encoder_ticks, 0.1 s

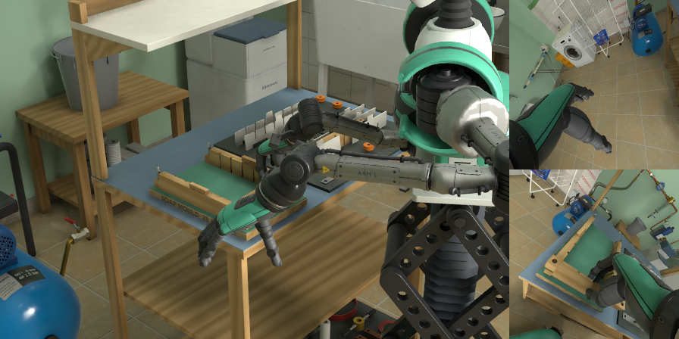R joints 4 7 -34 119 -27 -100 55, 397 -97 914, -1 -2 -100, 87 -49 0, 15, tips 15 31 124, 24 61 125, 6 61 126, -10 43 56, -22 42 51. L joints 88 119 -90 129 82 -50 13, 336 449 1069, 0 0 -100, -100 0 0, 96, tips 15 12 123, 21 -106 124, 4 -106 125, -13 -107 122, -28 -104 102. Torso joints 352. Base. Camera 46 1548 1833, 21 -86 -47, -98 -22 -3
2097,2123,1659,3405,1739,914,2672,15,15,31,124,24,61,125,6,61,126,-10,43,56,-22,42,51,3052,3404,1029,3515,2982,1478,2193,96,15,12,123,21,-106,124,4,-106,125,-13,-107,122,-28,-104,102,352,0,0,2048

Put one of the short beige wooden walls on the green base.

2095,2124,1669,3407,1745,922,2677,0,16,47,119,22,53,122,6,52,122,-11,43,56,-21,41,52,3052,3404,1029,3515,2982,1478,2192,96,15,12,123,21,-106,124,4,-106,125,-13,-107,122,-28,-104,102,352,0,0,2048
